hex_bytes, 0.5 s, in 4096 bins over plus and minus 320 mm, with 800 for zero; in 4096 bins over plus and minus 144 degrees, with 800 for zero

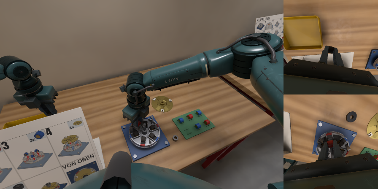R -18 481 315, 0 100 1, 60 0 80, 17. L -366 426 324, 0 100 1, 100 0 9, 17. Base. Head -8 45. Camera 566, 0 71 70, 100 0 0

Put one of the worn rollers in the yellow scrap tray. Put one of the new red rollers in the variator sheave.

800800800800800800FEE7BC6418FA806803694FFF800800800800800
